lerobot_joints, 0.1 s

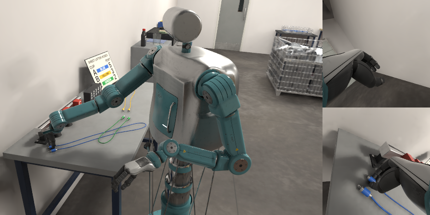R joints 48 7 -18 36 -20 -77 92, 576 -358 834, 1 0 -100, 19 -98 0, 8, tips 15 33 123, 21 58 125, 4 55 125. L joints -21 13 -16 134 -37 -48 57, 400 220 974, 57 -4 -82, -78 -34 -53, 30, tips 15 -24 124, 21 -69 126, 4 -69 125. Torso joints 404. Base. Camera 623 900 1615, -43 -80 -42, -89 45 6
{"right_j1.pos": 48.4, "right_j2.pos": 7.3, "right_j3.pos": -17.9, "right_j4.pos": 35.7, "right_j5.pos": -20.0, "right_j6.pos": -76.7, "right_j7.pos": 91.8, "right_grip.pos": 8, "right_thumb_x.pos": 14.6, "right_thumb_y.pos": 33.4, "right_thumb_z.pos": 123.5, "right_index_x.pos": 20.8, "right_index_y.pos": 58.2, "right_index_z.pos": 124.7, "right_middle_x.pos": 3.9, "right_middle_y.pos": 55.0, "right_middle_z.pos": 124.8, "left_j1.pos": -20.6, "left_j2.pos": 13.1, "left_j3.pos": -15.6, "left_j4.pos": 133.6, "left_j5.pos": -36.8, "left_j6.pos": -48.3, "left_j7.pos": 56.8, "left_grip.pos": 32, "left_thumb_x.pos": 15.2, "left_thumb_y.pos": -24.1, "left_thumb_z.pos": 124.2, "left_index_x.pos": 21.1, "left_index_y.pos": -69.2, "left_index_z.pos": 125.6, "left_middle_x.pos": 4.2, "left_middle_y.pos": -69.5, "left_middle_z.pos": 125.0, "t1.pos": 403.9, "forward.pos": 0.0, "left.pos": 0.0, "turn_left.pos": 0.0}

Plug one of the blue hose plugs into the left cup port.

{"right_j1.pos": 45.5, "right_j2.pos": 8.8, "right_j3.pos": -16.6, "right_j4.pos": 45.1, "right_j5.pos": -18.7, "right_j6.pos": -82.8, "right_j7.pos": 89.3, "right_grip.pos": 0, "right_thumb_x.pos": 16.7, "right_thumb_y.pos": 51.3, "right_thumb_z.pos": 117.6, "right_index_x.pos": 20.8, "right_index_y.pos": 47.2, "right_index_z.pos": 120.7, "right_middle_x.pos": 4.0, "right_middle_y.pos": 50.1, "right_middle_z.pos": 121.9, "left_j1.pos": -20.7, "left_j2.pos": 13.1, "left_j3.pos": -15.6, "left_j4.pos": 133.7, "left_j5.pos": -36.9, "left_j6.pos": -48.3, "left_j7.pos": 56.8, "left_grip.pos": 32, "left_thumb_x.pos": 15.3, "left_thumb_y.pos": -23.8, "left_thumb_z.pos": 124.6, "left_index_x.pos": 21.0, "left_index_y.pos": -68.9, "left_index_z.pos": 125.7, "left_middle_x.pos": 4.1, "left_middle_y.pos": -69.1, "left_middle_z.pos": 125.4, "t1.pos": 403.8, "forward.pos": -0.1, "left.pos": 0.0, "turn_left.pos": 0.0}
